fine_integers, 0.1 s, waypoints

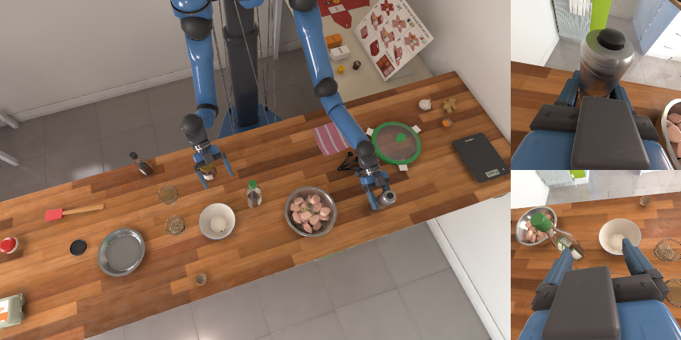R 622 -309 214, 79 14 -59, 16 -99 -1, 94. L 886 276 114, 93 1 -36, 1 -100 0, 55. Base. Camera 1026 -277 1214, -37 10 -92, 31 95 -2
62180,-30909,21383,-27220,-2156,-13764,9356,88573,27563,11379,-25919,-147,-17683,5522,0,0,0

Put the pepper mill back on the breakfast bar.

59696,-35410,18252,-27907,-256,-13968,9356,88537,27557,11446,-25917,-137,-17688,8622,-34,48,10
